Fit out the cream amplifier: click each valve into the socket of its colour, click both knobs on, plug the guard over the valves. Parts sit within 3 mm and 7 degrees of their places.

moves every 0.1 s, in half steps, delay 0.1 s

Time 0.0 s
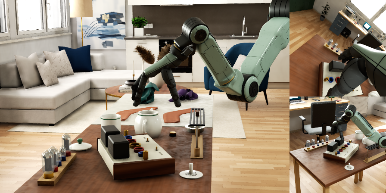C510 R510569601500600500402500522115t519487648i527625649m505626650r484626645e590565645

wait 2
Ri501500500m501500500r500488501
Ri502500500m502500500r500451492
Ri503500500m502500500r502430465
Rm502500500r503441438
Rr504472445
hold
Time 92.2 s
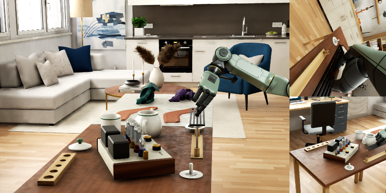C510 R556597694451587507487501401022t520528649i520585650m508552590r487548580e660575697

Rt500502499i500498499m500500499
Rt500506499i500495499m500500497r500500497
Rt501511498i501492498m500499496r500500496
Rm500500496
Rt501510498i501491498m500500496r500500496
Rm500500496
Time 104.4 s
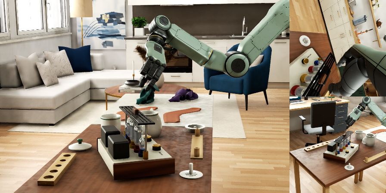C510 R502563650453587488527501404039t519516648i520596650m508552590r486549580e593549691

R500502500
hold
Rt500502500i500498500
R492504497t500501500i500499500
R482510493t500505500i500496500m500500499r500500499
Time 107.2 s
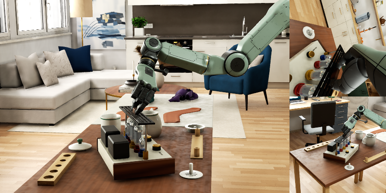C510 R493583647453587488527501404020t520528648i521583650m508552581r486549572e591547690

R492500497m500500497r500501497
Rt500507499i500494499
R500500500t500502500i500498500m500500501r500499500
Rt500499500i500501500r500499502
hold
Rt500499500i500501500
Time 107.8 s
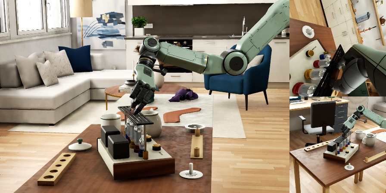C510 R492583647453587488527501404023t520526648i520584650m508552579r486549571e590547690

Rt500499500i500501500
Rt500497500i500503500
Rt500496500i500504500
Ri500504500m500500503r500500503
Ri500503500m500500506r500499505
Rm500500507r500499506
R500500500t500499500i499501500m500500506r500499505
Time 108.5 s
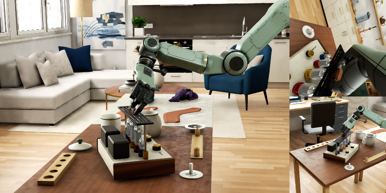C510 R492584647453587488527501404029t519523648i520589650m508552584r486549575e590547690

Rm500500504
Rr500500502
hold
hold
R500488500m500500501
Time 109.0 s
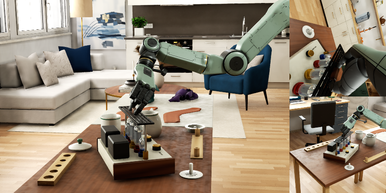C510 R492584647453587488527501404030t519522648i519590650m508552589r486548579e590547690

R500474500
R501458501
R504444501t500498500i500502500
R513432504t500494500i500506500
R524428507i500506500
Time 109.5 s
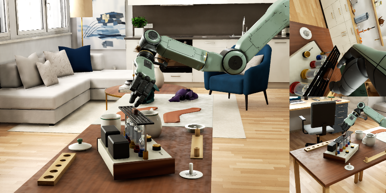C510 R492572647453587488527501404032t519521648i519591650m508552590r486548579e588545690

R535442510
R541462513
R535488510
R524504507
R511508503
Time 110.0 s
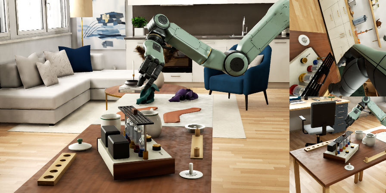C510 R501562650453587488527501404039t519516648i519596650m508552590r486548579e592549691

hold
hold
hold
hold
hold
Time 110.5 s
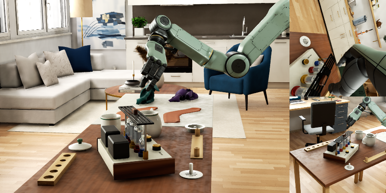C510 R502562650453587488527501404039t519516648i519596650m508552590r486548579e592549691

hold
hold
hold
hold
hold
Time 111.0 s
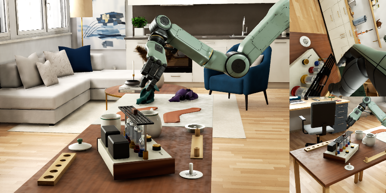C510 R502562650453587488527501404039t519516648i519596650m508552590r486548579e592549691

hold
hold
hold
hold
hold
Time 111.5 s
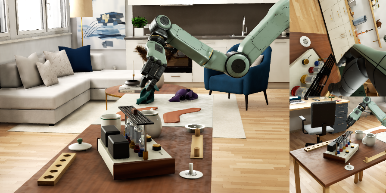C510 R502562650453587488527501404039t519516648i519596650m508552590r486548579e592549691

done
